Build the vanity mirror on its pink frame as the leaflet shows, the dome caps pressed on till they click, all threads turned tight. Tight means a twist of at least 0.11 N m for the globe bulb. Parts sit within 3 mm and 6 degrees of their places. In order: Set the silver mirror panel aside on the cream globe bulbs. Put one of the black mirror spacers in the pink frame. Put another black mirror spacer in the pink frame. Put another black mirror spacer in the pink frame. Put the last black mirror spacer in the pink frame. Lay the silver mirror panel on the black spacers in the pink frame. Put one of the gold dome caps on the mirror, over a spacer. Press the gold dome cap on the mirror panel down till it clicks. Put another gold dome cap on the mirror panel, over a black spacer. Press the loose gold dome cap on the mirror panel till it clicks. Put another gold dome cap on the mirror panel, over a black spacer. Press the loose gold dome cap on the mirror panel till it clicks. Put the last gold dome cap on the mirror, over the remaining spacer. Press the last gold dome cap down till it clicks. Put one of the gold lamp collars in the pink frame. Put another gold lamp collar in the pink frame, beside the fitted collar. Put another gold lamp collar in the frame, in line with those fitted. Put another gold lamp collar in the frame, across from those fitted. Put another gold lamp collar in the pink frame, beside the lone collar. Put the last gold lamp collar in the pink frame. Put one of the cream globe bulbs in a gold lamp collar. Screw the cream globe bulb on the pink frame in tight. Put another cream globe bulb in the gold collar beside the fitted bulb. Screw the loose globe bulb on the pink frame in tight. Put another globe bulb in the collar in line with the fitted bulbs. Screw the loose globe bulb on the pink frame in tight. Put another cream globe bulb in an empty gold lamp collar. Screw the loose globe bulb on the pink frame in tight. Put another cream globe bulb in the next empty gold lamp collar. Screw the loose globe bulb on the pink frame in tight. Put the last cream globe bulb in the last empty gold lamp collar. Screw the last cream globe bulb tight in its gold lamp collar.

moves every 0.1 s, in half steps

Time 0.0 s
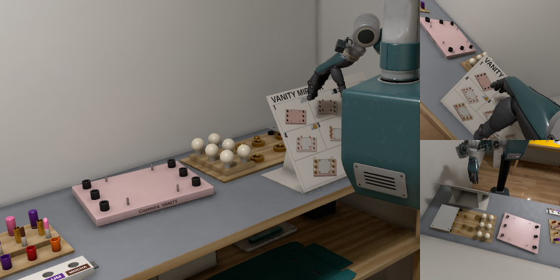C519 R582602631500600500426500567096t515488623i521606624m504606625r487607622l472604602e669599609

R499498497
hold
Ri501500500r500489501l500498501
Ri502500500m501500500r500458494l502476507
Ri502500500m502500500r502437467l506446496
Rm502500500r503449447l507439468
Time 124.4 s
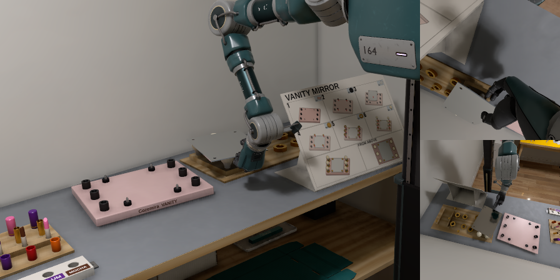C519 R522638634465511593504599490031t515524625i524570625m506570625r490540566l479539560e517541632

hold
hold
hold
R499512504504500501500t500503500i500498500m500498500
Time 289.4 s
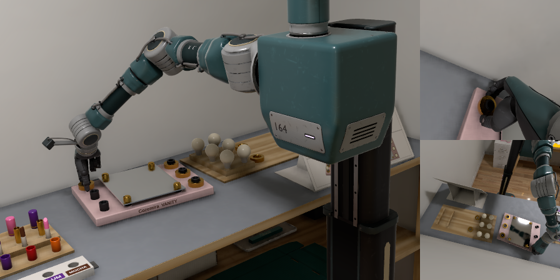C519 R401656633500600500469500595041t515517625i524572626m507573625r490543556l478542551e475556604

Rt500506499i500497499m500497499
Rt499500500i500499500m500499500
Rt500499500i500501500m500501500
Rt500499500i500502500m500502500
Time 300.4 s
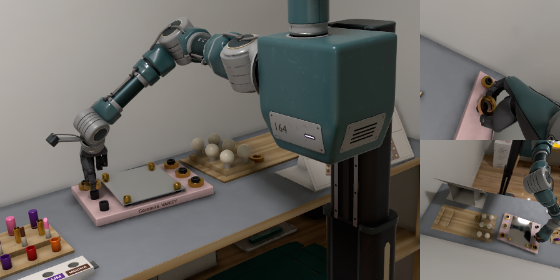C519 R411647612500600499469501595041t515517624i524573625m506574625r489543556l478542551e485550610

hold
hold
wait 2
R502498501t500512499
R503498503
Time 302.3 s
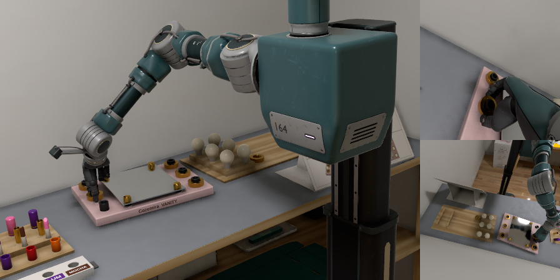C519 R412656613500600499469501595041t514517625i524572625m506573625r489543556l478542551e480552607

Rt500503500i500498500m500499500
Rt500499500i500501500m500501500
Rt500499500i500502500
Rt500499500i500502500m500502500
Rt500498500i500503500m500503500
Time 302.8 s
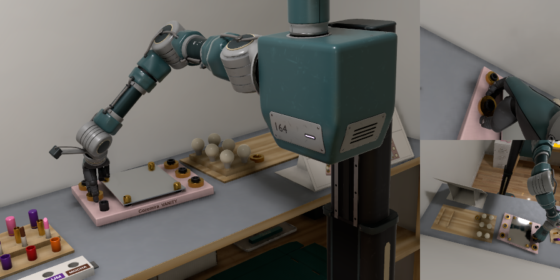C519 R412656613500600499469501595045t514515625i524574626m506575625r489543556l478542551e480552607

Rt500495500i500507500m500506500r500499501l500499501
Rt501494500i500510500m500508500r501497503
Rr500498506l501498505
Rt501498500i500504500r500499504l501499503
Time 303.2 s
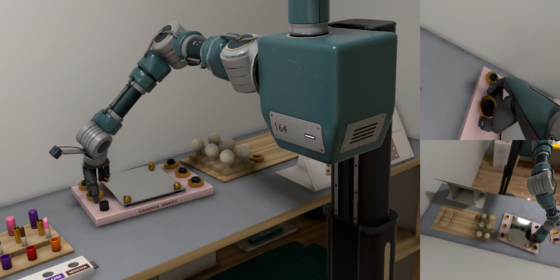C519 R412656613500600499469501595059t515509625i524584626m506583625r490540560l478540554e480552607

Rr500500503l501499506
Rm500501500r500500502
Rr500500502l500499504
Rr500500502l500500502
R503496499r500500502
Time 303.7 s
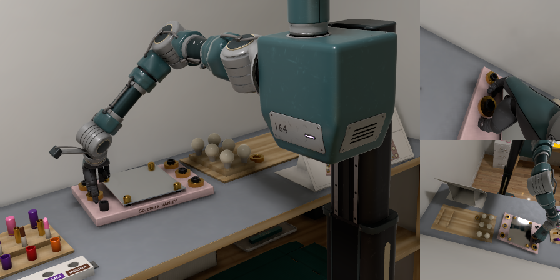C519 R412656613500600499469501595060t515509625i524584626m506584625r490540563l478539559e480552607

R503484499r500500502
R503470499r500500502
R506452500500502500500e528496517
R515440506500506500500
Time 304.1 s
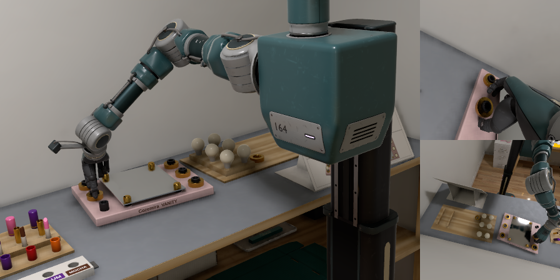C519 R412651613500600499469501595060t515509625i524584626m506584625r490540566l478539559e483551609

R542438520500520500500
R571448537500534500500
R594460550500546500500
R603470556500552500500e567484521
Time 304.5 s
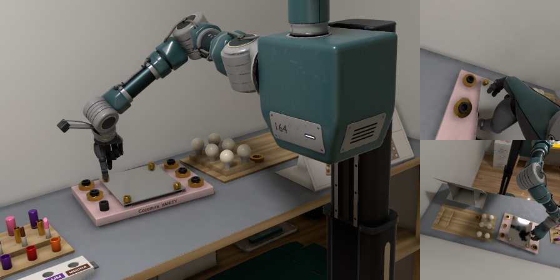C519 R424640619500600500490500599060t515509625i524584626m506584625r490540566l478539559e495548614

R609480556501556498500e566488518
R611486557501556498500e561490514
R611488558500556500500e558490511
R610492559500556500500
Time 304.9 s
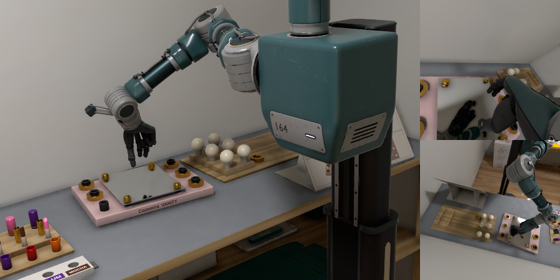C519 R446637632500600500529500596060t515509625i524584626m506584625r490540566l478539559e509545617

R610494559500556500500
R610496559501556498500
R609496558501556498500e552502503
R609498558500556500500
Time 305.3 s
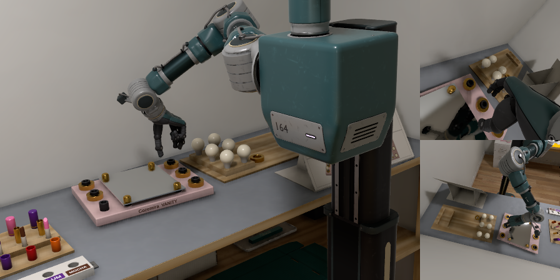C519 R468636644500600500563500577060t515509625i524584626m506584625r490540566l478539559e522543618

R609500558500556500500
R610500559500556500500
R609502558500556500500
R609504556501556498500e539522498
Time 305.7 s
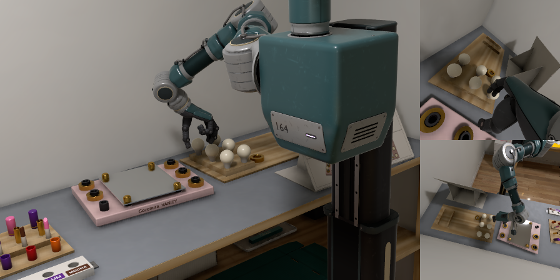C519 R487636655499600500586501551060t515509625i524584626m506584625r490540566l478539559e533543618

R607506555501556498500e530526499
R607510555498556499500e524530498
R609512558500556500500e515536501
R607518555500556500500
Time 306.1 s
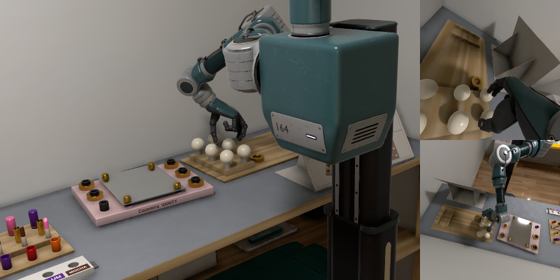C519 R512638669500600500600500508060t515509625i524584626m506584625r490540566l478539559e540548617

R601524551501552498500
R588532546501546498500
R566538535501534498500
R545544521503524499500
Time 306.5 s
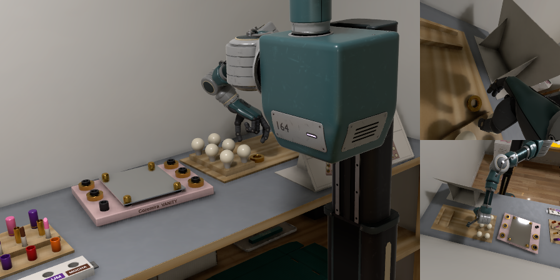C519 R529643678500600500598500478060t515509625i524584626m506584625r490540566l478539559e538560617

R522542508503512499500
R508534501
R501518498
hold
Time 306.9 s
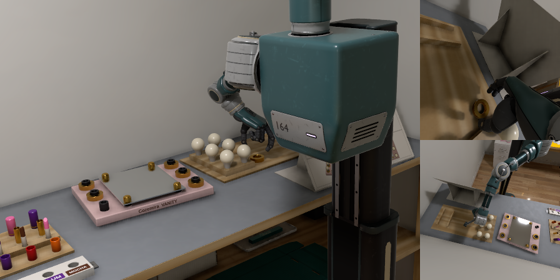C519 R533652681500600500596500471060t515509625i524584626m506584625r490540566l478539559e535567617

R500498496
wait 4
R498498493
R499498491
hold
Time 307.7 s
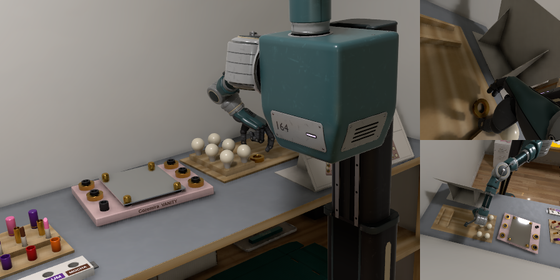C519 R533652681501600501596500471060t515509625i524584626m506584625r490540566l478539559e535567617

hold
hold
R497512497
R496524499
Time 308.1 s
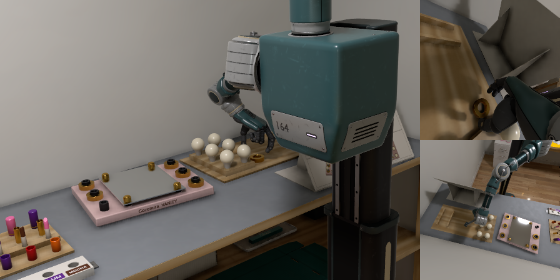C519 R533654681500600501596500471060t515509625i524584626m506584625r490540566l478539559e535568617

R496532499e473550492
R500532496e478550492
R503526493e482542491
R502514494e483528494
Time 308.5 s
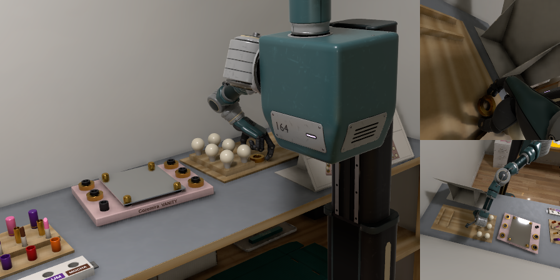C519 R533660681501600501596500471060t515509625i524584626m506584625r490540566l478539559e532576615

R500506496
hold
hold
R500498494
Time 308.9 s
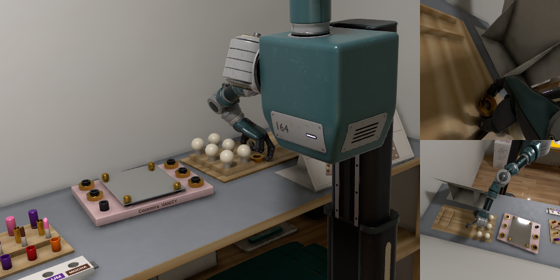C519 R533660681501600501596500471060t515509625i524584626m506585625r490540566l478539559e531577615

hold
hold
Rt500504500i500495500m500495500
hold
Ri500495500m500495500
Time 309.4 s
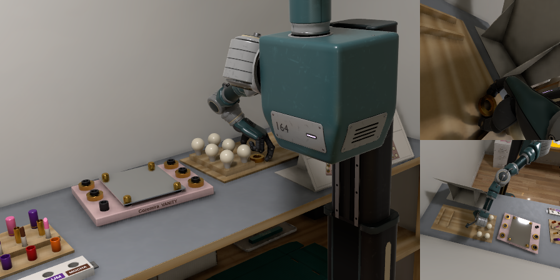C519 R533660681501600501596500471055t515511625i524581626m506581625r490540566l478539559e531577615

Rt500504500i500495500m500495500
Rt500504500i500495500m500495500
Rt500504500i500495500m500495500
Rt500504500i500494500m500495500
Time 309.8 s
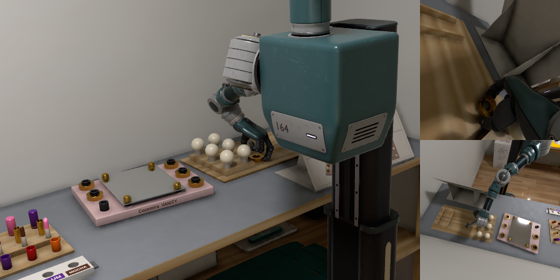C519 R533660681501600501596500471046t515514625i524576626m506575625r490540566l478539559e531577615

Rt500505500i500494500m500495500
Rt500501500i500494500m500495500
Rt500503499i499498499m500499499
Rt500508499i499497499m500498499r500500499l501500499
Rt501513498i499496499m500497499r500500497l501500497
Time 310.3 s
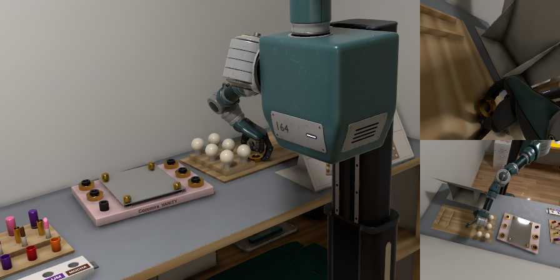C519 R533660681501600501596500471042t515515624i524572625m506573625r490540565l479539559e531577615

R500490494t501513498i499494499m500495499
R500476494t501513499i499493499m500494499r500500497
R500454494i499492499r500500497l500500498
R500432496l500500498
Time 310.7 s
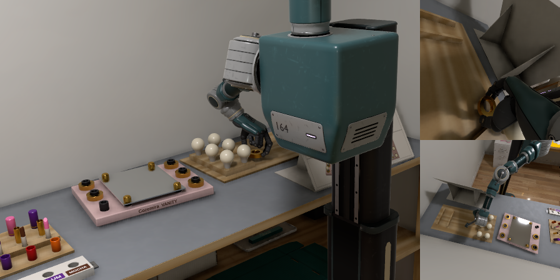C519 R532656681501600501596500471041t515516625i523572626m506572625r490540562l479540556e534574616

R492414488500494500500t500513498m500494498r500500497l501501498
R477402476500486500500r500501497l501501498
R452408458500472500500e536404501
R424430440500458500500t501513498r500501497l500500498
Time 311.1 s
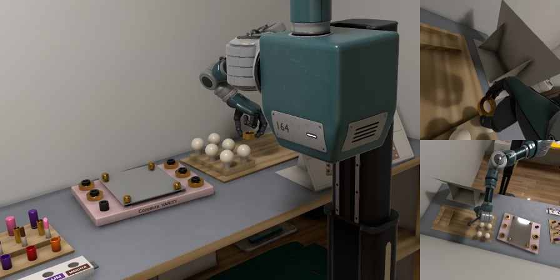C519 R526636676501600501599499484041t515516625i523572626m506572625r490540559l479541553e544558616

R405460424499448502500e487398501
R397486415499444502500l500500498e461406502
R396498412498442499500e454434502
R394502413498440499500r499501499l500501499
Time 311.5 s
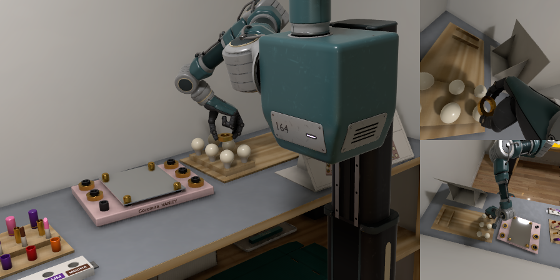C519 R505634659500600501597499524041t515516625i523572626m506572625r490541557l479541551e540539616

R396500414498442499500
R397500415499442502500
R396498414499442502500r500502500e451496505
R395498416500440500500e447504506
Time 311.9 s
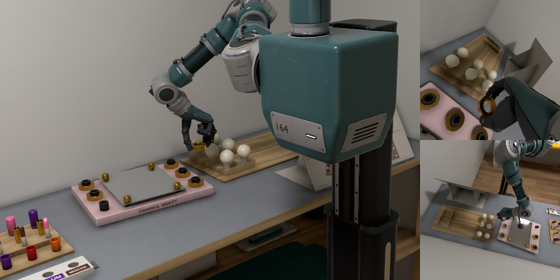C519 R485634642500600500579500561041t515516625i523572626m506572625r490542556l478541551e531536617

R395498416500440500500
R397500416500442500500
R397500416500442500500
R397500416500442500500e430518499
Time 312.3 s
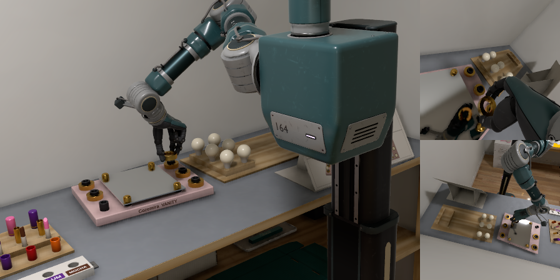C519 R464634625500600500548500588041t515516625i523572626m506572625r490543556l478541551e518537617

R395500416500442500500e430524497
R395498416499442502500e430522493
R395500416499440502500e429522490
R397500416500440500500e428524486
